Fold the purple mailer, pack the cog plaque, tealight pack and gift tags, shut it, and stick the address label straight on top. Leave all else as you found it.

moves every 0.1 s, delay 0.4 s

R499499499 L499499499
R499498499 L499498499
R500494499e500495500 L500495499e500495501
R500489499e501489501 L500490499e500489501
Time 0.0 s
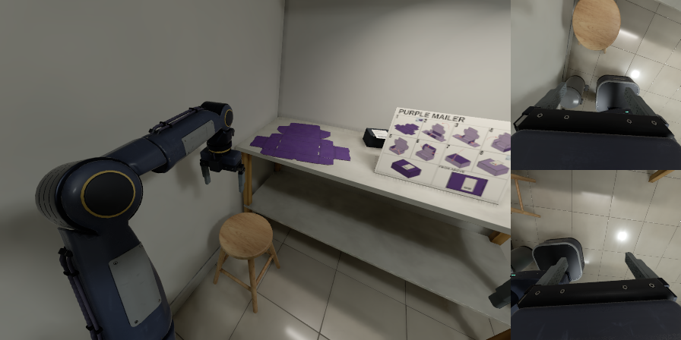C536 R636615287500600500595500469110e588546225 L475605369500600500595500469110e446548296

R500485499e501484501 L499485499e500484500
R499481499e500481501 L499480499e501481500
R499476500e500479500 L500476499e501479500
R499472500e500478500 L500472499e501479501
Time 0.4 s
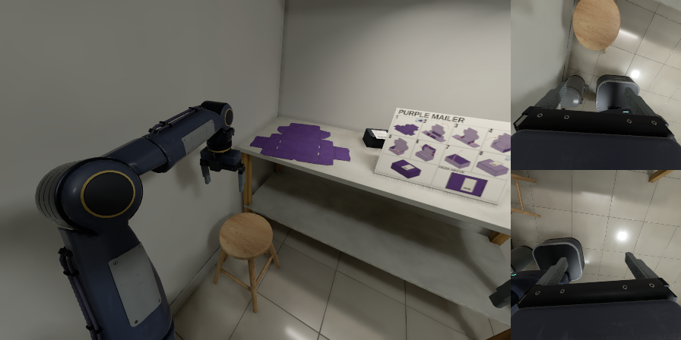C536 R636614286500600500595500469110e588546225 L475605369500600500595500469110e446549296

R500475499e500479500 L499475500e500479501
R500477499e500479500 L499477500e500479501
R500478499e500479500 L499478499e500479501
R499478499e500479500 L500478499e500479500
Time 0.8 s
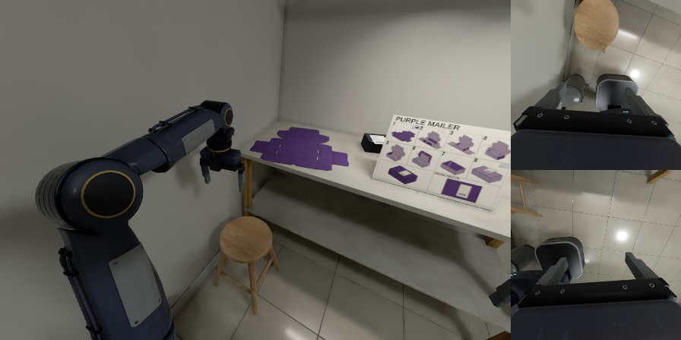C536 R636614287500600500595500469110e588547225 L475604369500600500595500469110e446549296

R499479499e500480500 L500480499e501480500
R500480499e501480500 L500480499e501480500
R500478500e501479501 L499478499e500479501
R499479499e500478501 L499479500e500479501
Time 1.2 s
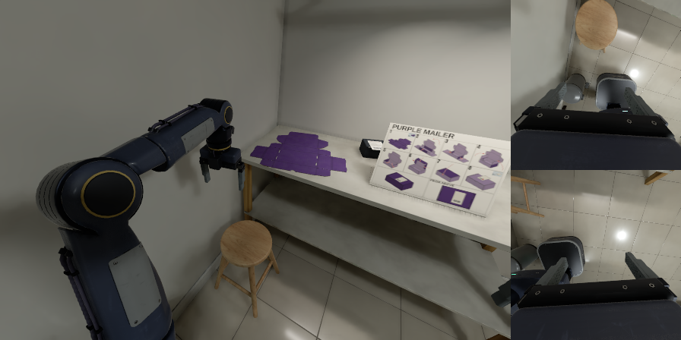C536 R636613286500600500595500469110e587547225 L475603369500600500595500469110e446549296

R499478500e500479500 L499478500e500479501
R499479499e501479500 L500479499e500479500
R500479499e500479500 L499479499e500478500
R500478499e500478500 L499478499e500478500
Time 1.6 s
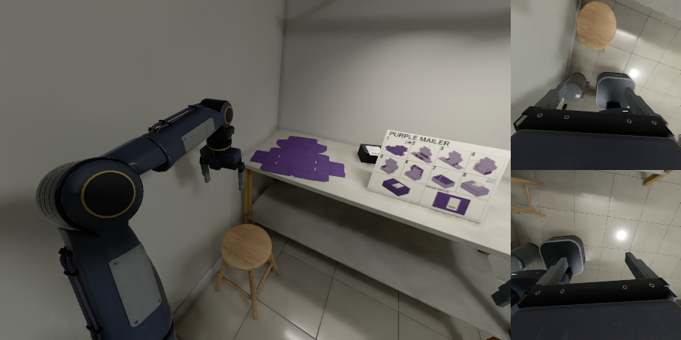C536 R636613287500600500595500469110e588547225 L475603369500600500595500469110e446549296

R499476499e500479500 L499477499e500479500
R499477499e500479500 L500477499e500479500
R500479499e500479501 L500479499e500479500
R500480499e501479501 L499479499e500479500
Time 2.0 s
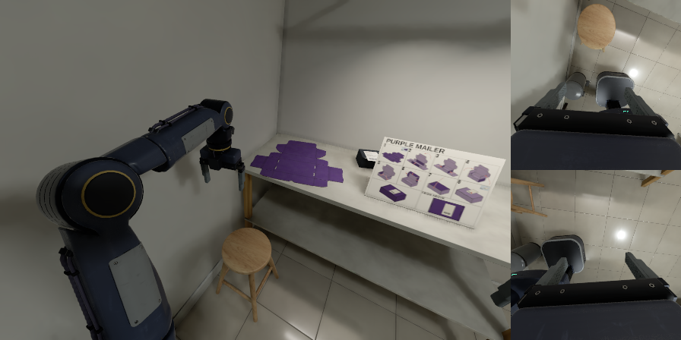C536 R636613287500600500595500469110e587547225 L475603369500600500595500469110e446549296

R499479499e500479500 L499479499e500479500
R499479499e500479500 L499479499e500480500
R499478499e500479500 L500478499e500479501
R500481499e501479501 L499481499e500479500
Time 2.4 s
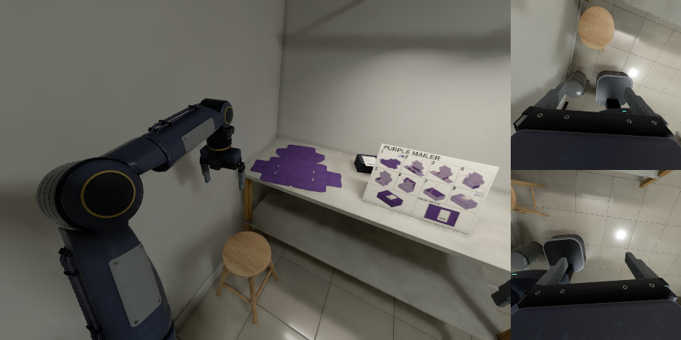C536 R636613286500600500595500469110e587547225 L475603369500600500595500469110e446549296

R500486499e501480501 L499486499e500480500
R499491500e501487501 L500491499e500487500
hold
hold
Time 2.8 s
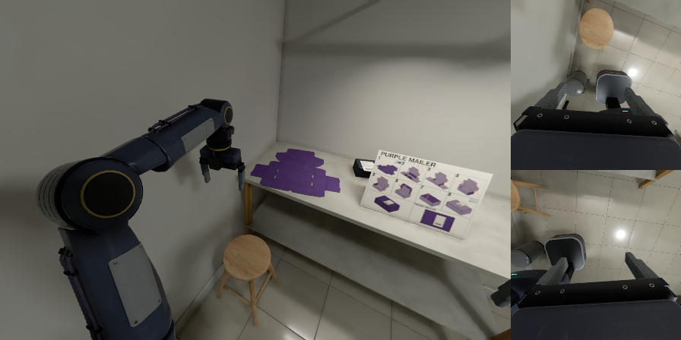C536 R636613286500600500595500469110e587547225 L475603369500600500595500469110e446549296

hold
hold
L499499499
B501500500
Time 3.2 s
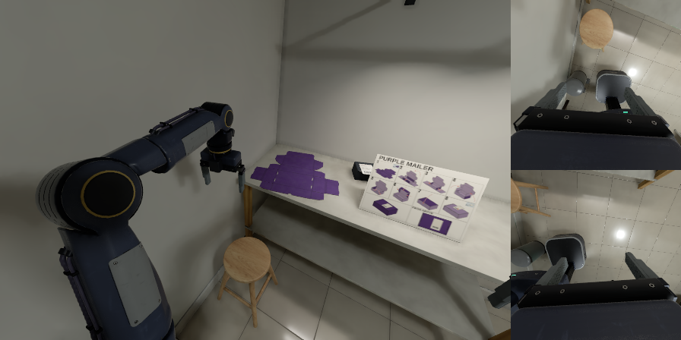C536 R636615287500600500595500469110e588546225 L475605369500600500595500469110e446548296

B506497499
B516493498
B527489498
B536485497
B544481496
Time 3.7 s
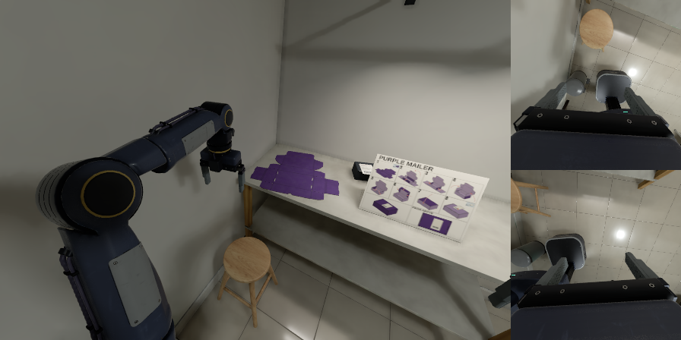C536 R636615287500600500595500469110e588546225 L475605369500600500595500469110e446548296

B552477495
B558475494
B561474494
B562474494
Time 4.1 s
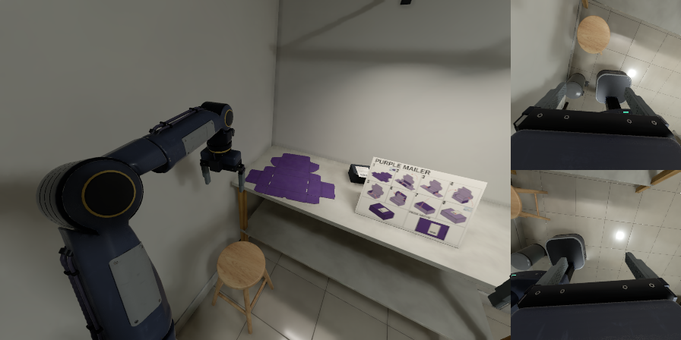C536 R636615287500600500595500469110e587546224 L475605369500600500595500469110e445548294

B562473494
B560474494
B555477495
B549480496
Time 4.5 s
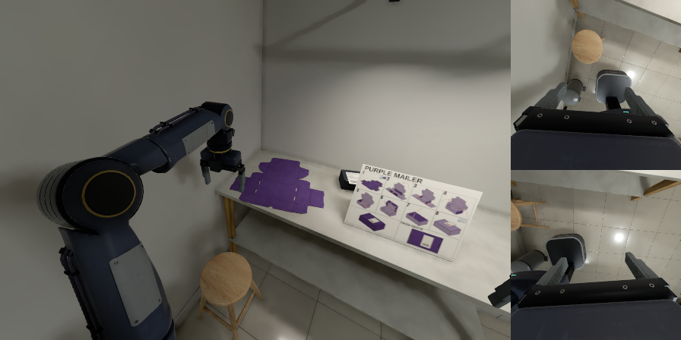C536 R636615287500600500595500469110e585546223 L475605369500600500595500469110e444548293

B541483496
B530487497
R498498497 B520491498
B510495499
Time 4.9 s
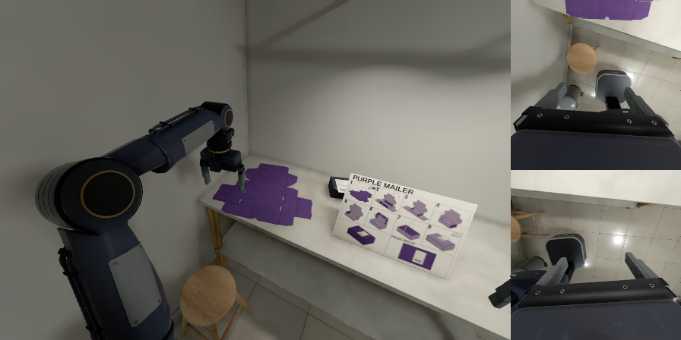C536 R636615286500600500595500469110e585546223 L475605369500600500595500469110e443548293

B507499499
B514500499
B525499498
B537498497
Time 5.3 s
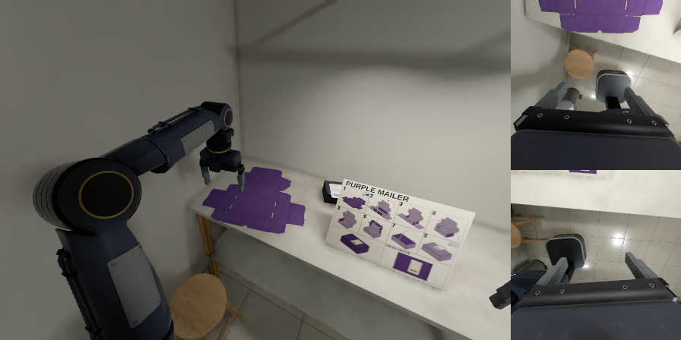C536 R636615286500600500595500469110e586546224 L475605368500600500595500469110e445548294

B547498496
B555498495
B560498494
B564498494
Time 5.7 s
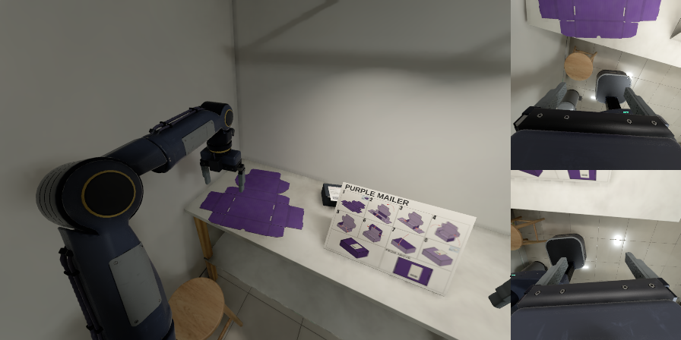C536 R636614287500600500595500469110e587546225 L475605369500600500595500469110e446548295

B567498494
B568497494
B565497494
B560498495
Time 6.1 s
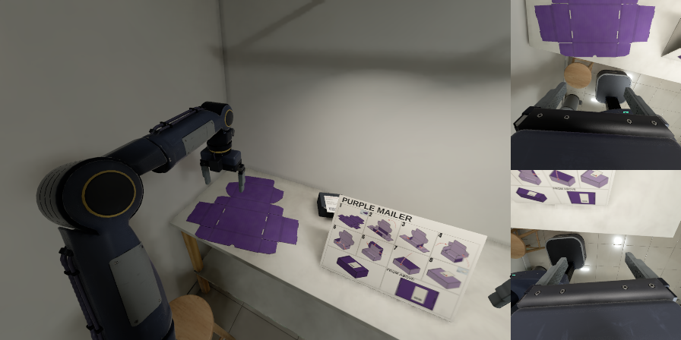C536 R636615287500600500595500469110e587546223 L475605369500600500595500469110e445548293

B552498495
B545498496
B536499497
B524499498
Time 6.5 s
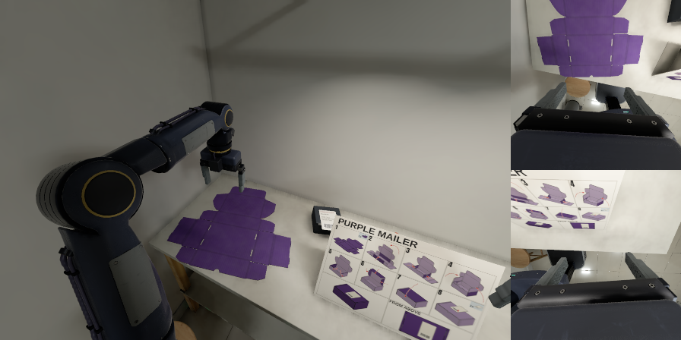C536 R636615286500600500595500469110e586546222 L475605369500600500595500469110e444548292

B512500499
hold
hold
hold
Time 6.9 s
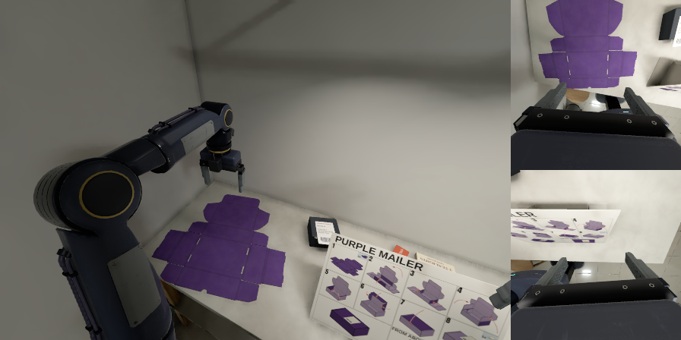C536 R636615286500600500595500469110e586546223 L475605368500600500595500469110e445548293

hold
R483499514500499500460 L500500500500500500460
R465497527500499500460 L499499498500500500460
R457497533500499500460 L498499499500500500460
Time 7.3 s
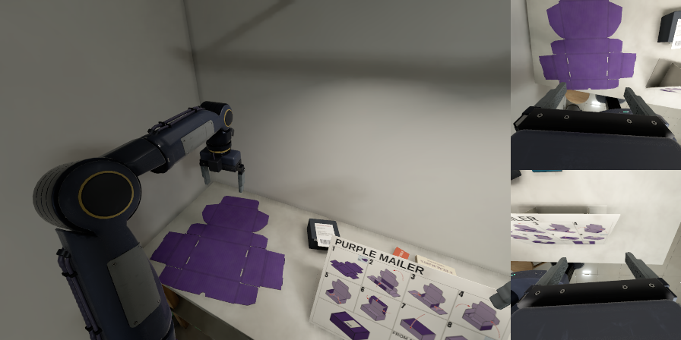C536 R636614286500600500595500469110e587546225 L475605369500600500595500469110e446548296

R456498535500498500500
R458498535500498500460 L500500499500500500460
R457497535501498500460 L498501499500500500460
R458497534501499501460 L490510503500499500460
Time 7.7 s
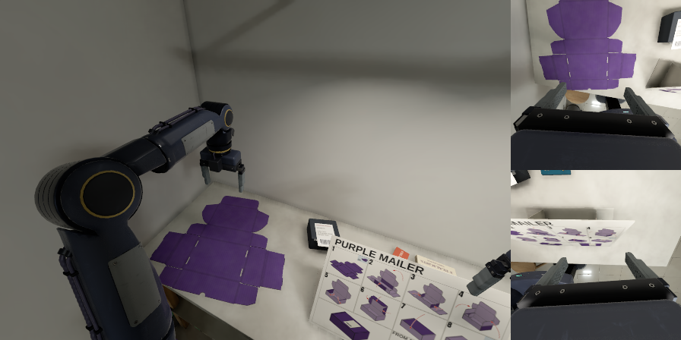C536 R627614294500600500595500469108e588546226 L475605369500600500595500469104e446548296

R458497534500499501460 L480520508500499500460
R459498534500498500460 L476525511500499500460
R458498534501498500469 L475526511
R457497534501498500500 L475526511501499500500
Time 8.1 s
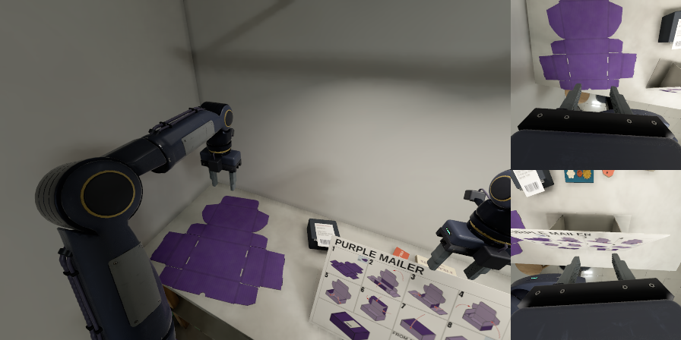C536 R609613309500600500596500472053e590546232 L474605369500600500595500469047e446548296

R458497534 L476525510501498500500
R459498533500499500500 L476524510500498500500
R458498534500498501500 L476525511
R459500533 L476525511500499500500
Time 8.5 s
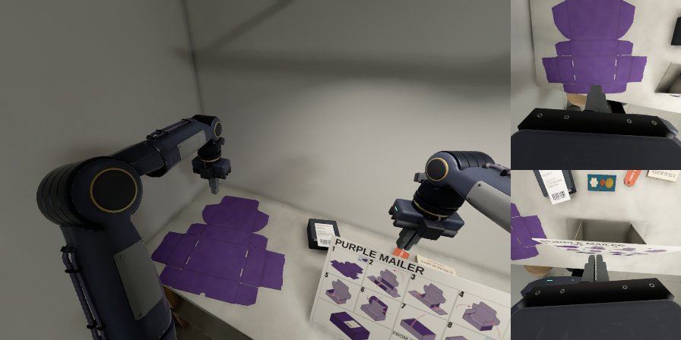C536 R591613323500600500597500474000e592548243 L464616374500600500595500470000e444549298

R459502533501498500500 L477525510
R459505533 L476525510501498500500
R459509532 L476525510
R461515531500499500500 L476525510500498500500
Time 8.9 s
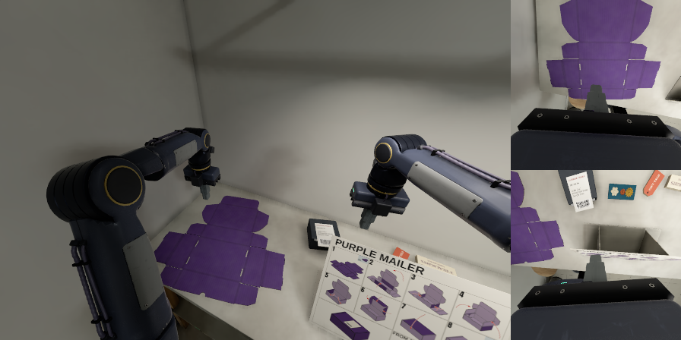C536 R573612338500600499597500476000e589551259 L454627378500600500596500472000e443552302

R462520529500498500500e480521537 L477525510
R463526527 L477525510500499500500
R466531524501499501500 L477524510501499500500
R470537521 L477525510
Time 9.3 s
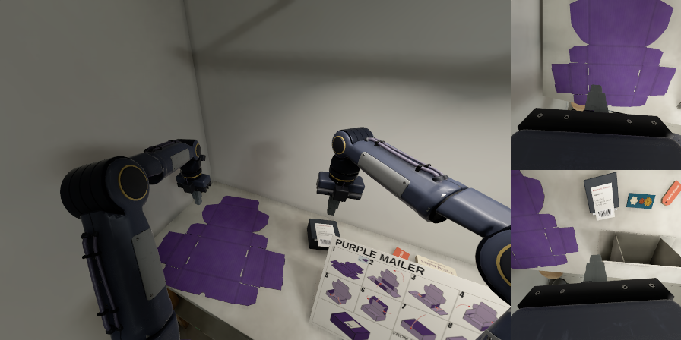C536 R555615352500600500597500478000e581557275 L444639383500600500597500474000e441556307

R473540518 L477525510500498500500
R476545514 L477526510
R479547512 L478526510
R482549509 L479527509501499501500
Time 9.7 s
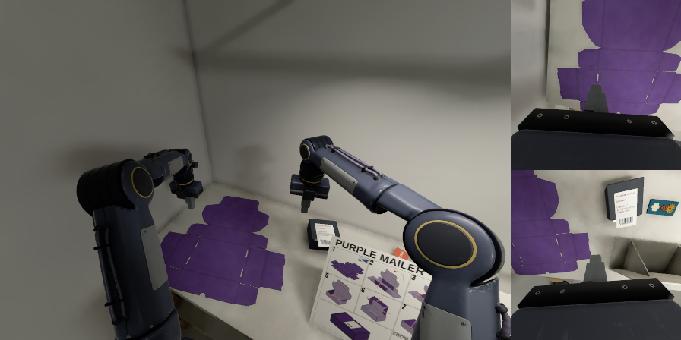C536 R540627363500600499598500480000e572566290 L434650387500600500597500476000e439561314

R483549508 L480527509501498500500
R484548507 L482529508
R484550507 L485531506
R484551507e487534517 L490534504
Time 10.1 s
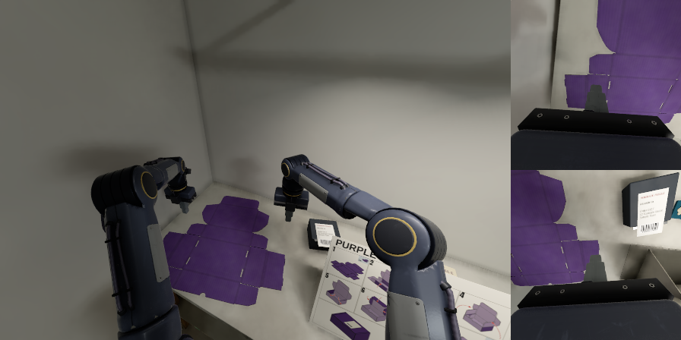C536 R530647369500600499598500480000e565575299 L424662392500600499598500478000e436569321

R486548507 L494533502
R489547505 L497532499500499501500
R492542503 L500527499
R495529501 L501519499
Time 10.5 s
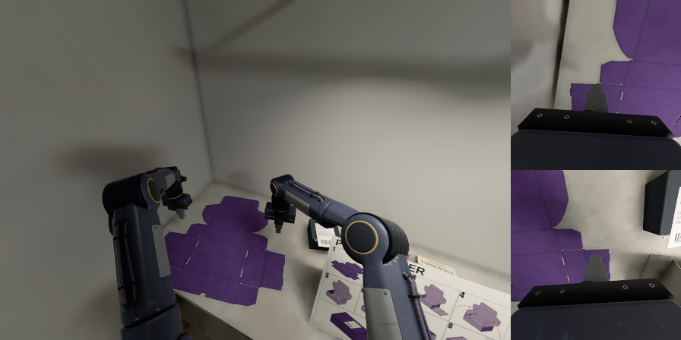C536 R523668373500600499598500480000e559586305 L417675395501600500598499480000e432579327

R498515500 L500511499
R500504500 L500504499
hold
hold
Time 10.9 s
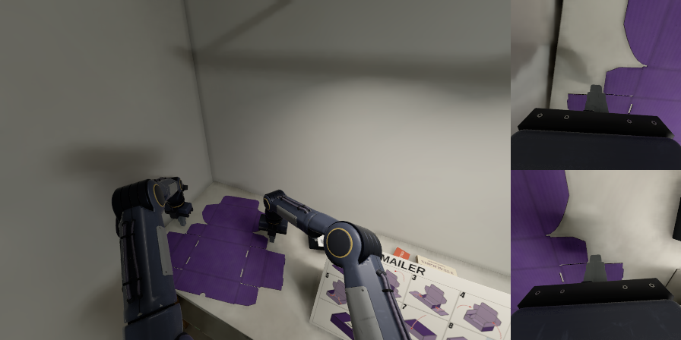C536 R518687375500600499598500480000e554598311 L416688396500600499598500480000e431586331

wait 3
R501499497 L501497498
R501498497 L501497497
hold
hold
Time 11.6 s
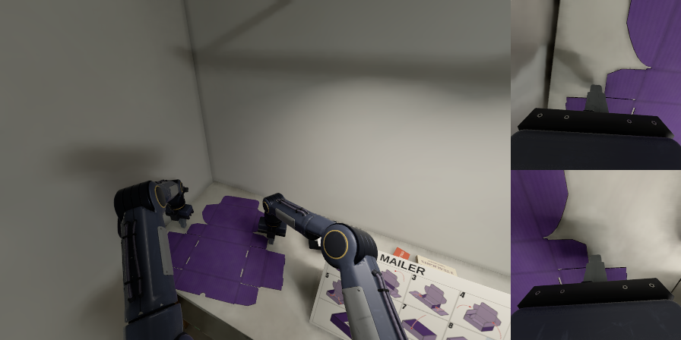C536 R517689375500600500598500480000e553601311 L415690396500600499598500480000e431588332

hold
R501508498 L501507500500501500500
R501514498 L502514501
R501511498 L502511500
R501503499
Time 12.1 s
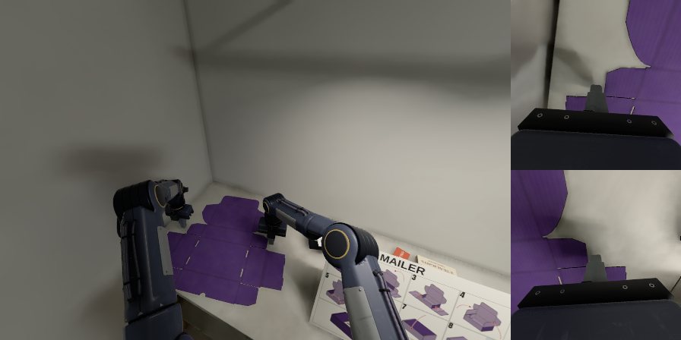C536 R518689375500600500598500480000e553601311 L415689396500600500598500480000e431588331

R501499498
hold
hold
R500501499 L500501499
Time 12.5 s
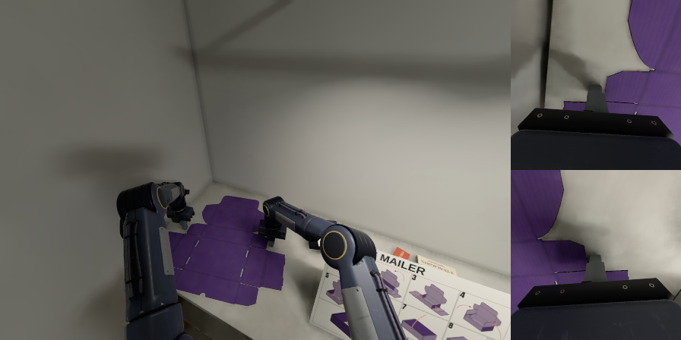C536 R518693375500600500598500480000e553603312 L416694396500600499598500479000e431591333

R500503499 L500503499
hold
hold
R497501500 L504502499
R494501501 L507501499
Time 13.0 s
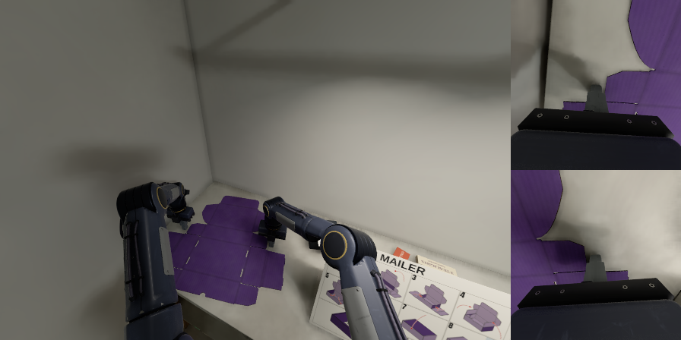C536 R518694375500600500598500480000e553603312 L416694396500600499598500480000e431590333

R491500501 L510501498
R492498500500501500500 L511499498
R495492501500501499500 L508493498500501501500
R496485500500500498500 L507486498501501502500
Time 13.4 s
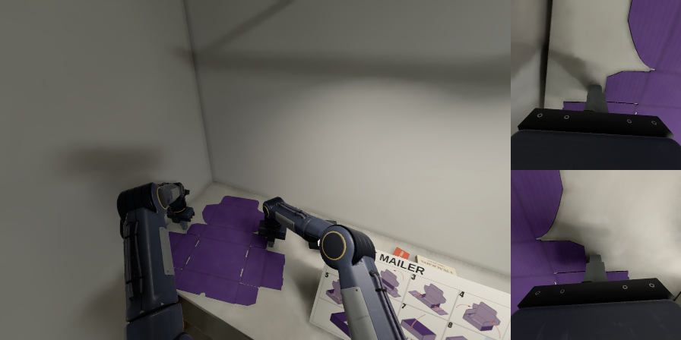C536 R517694375500600500598500480000e552603312 L416694396500600500598500480000e431591333

R493481500500499498500 L508481497501500502500
R491481500500500498500 L510482497501500502500
R490482500500500498500 L512483497500500502500
R490485500 L512486497
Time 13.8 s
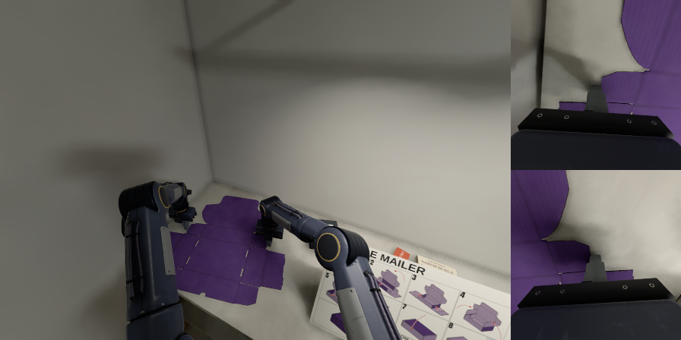C536 R515693376502600499598498479000e550604312 L418693396498600500598501479000e433589333

R500493498500500502500 L503494499500500498500
R509502496501500504500 L492503501499501496500
R513512496501500505500 L488512502499500495500
R510518497501500505500 L491518501499500495500
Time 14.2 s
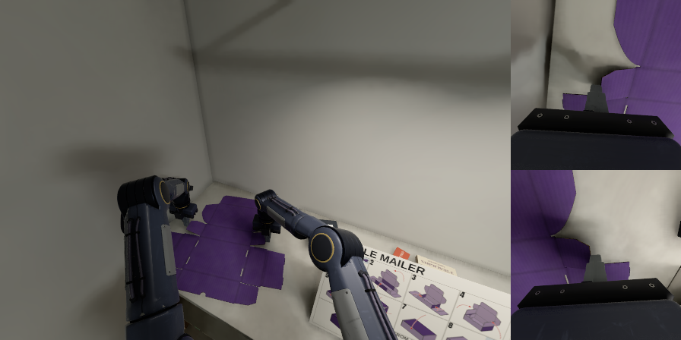C536 R513685376507600499597493479000e545602311 L420685396493600501598507479000e436583331

R504518498 L498518499
R499515499 L502515498
R496507500 L506506498
R494498501501500501500 L508498497500500499500
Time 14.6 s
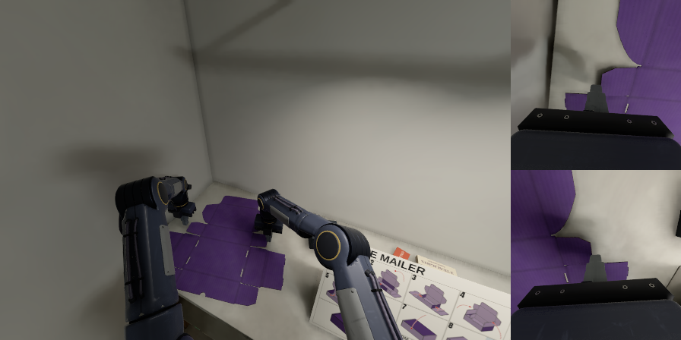C536 R515686375503600499598497479000e550600311 L418686396497600500598503479000e433585331

R490488501501500504500 L510487496500500497500
R486481501502500507500e507496500 L515482495499500493500
R480481502503500510500e508497501 L522482494497500490500
R475485504503500512500e505499500 L527486493496500487500
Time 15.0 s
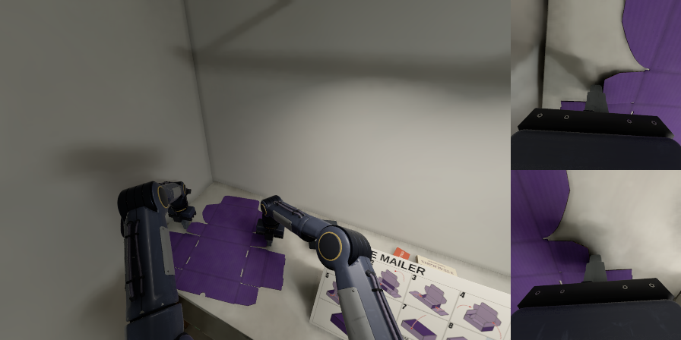C536 R515693375500600499598500479000e551603312 L418693396500600499598500479000e432589333

R470490505503500513500 L531492492497501487500
R467497505503500512500 L533498492497501488500
R472496505503500511500 L528495493497500490500
R474496504503500510500 L528496492497500490500
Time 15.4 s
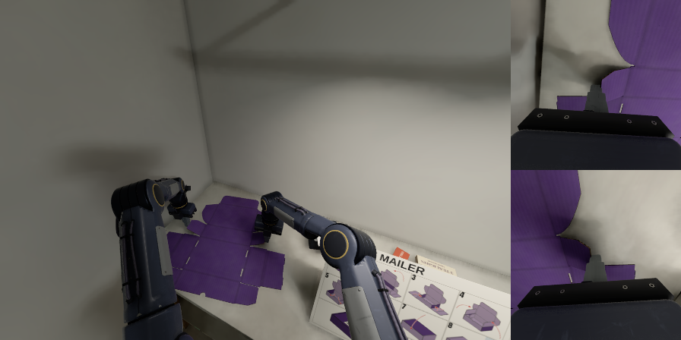C536 R512686377493600502597507479000e553601312 L422686396507600499598493480000e431586331

R475500505502500509500 L528501492498500491500
R475504504502500508500 L525505493499500492500
R479509504502500507500 L522510494499500494500
R482514503501500505500 L519513494499500495500
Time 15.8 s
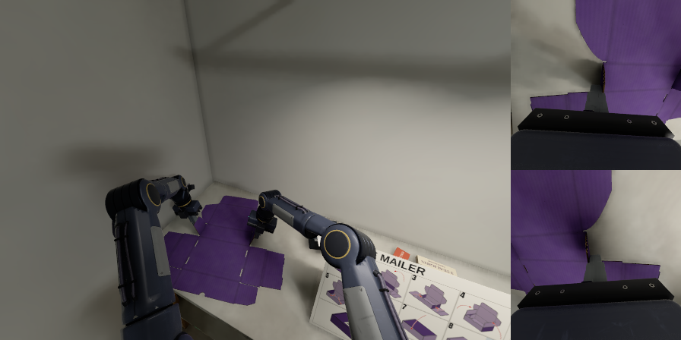C536 R500683379476597505595524480000e553602312 L433683393523597495595476480000e429585329

R486518502 L516517495
R490519501 L511518496
R495512500 L506512497
R498502498 L503502497
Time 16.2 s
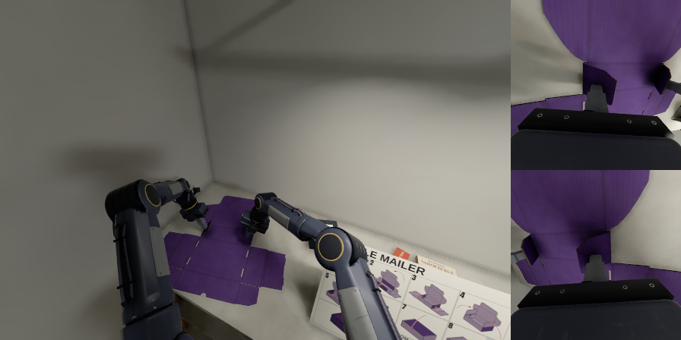C536 R490685381466594507592535480000e550608313 L444686391534594493592465481000e429587330

R498484493500500497500 L501484493500500503500
R498465486499500493500 L498465486501500507500
R505460473498500491500 L486460477502500510500
R512473460498500491500 L475472469502500510500
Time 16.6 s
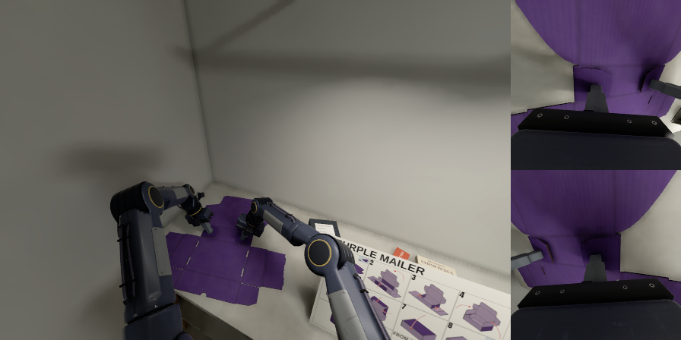C536 R485691382464593507591537480000e546614314 L448692390536593493591463481000e429589332

R517488454498500491500e518459488 L466488466502500509500
R519499450498500492500 L462499463501500507500
R520505449498500493500 L461505463501501507500
R521506448498500493500 L461506463502500507500
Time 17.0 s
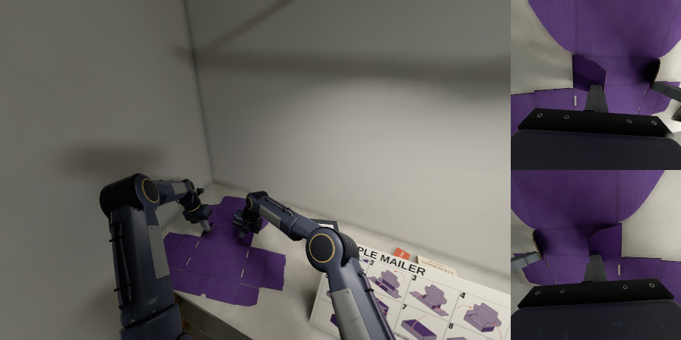C536 R485681376472596506594529480000e546602311 L446681384528596494594471480000e431577325

R521506448498500492500 L461506462502500507500
R521506448497500492500 L460506461501500508500
R520507449498499493500 L461506463501500508500
R519509452498500493500 L463508465501500507500
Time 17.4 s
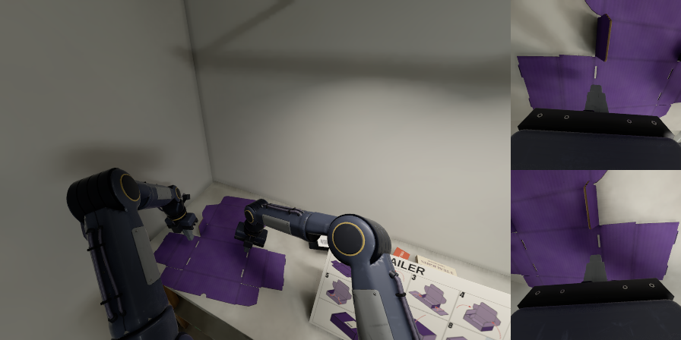C536 R493679357483598504596518479000e553585305 L431679370517598496596483479000e428568315

R515517462498500495500 L472516472501500505500
R510524475499500496500 L481524481501500504500
R506521486499500498500 L490520490
R503512492 L495512494
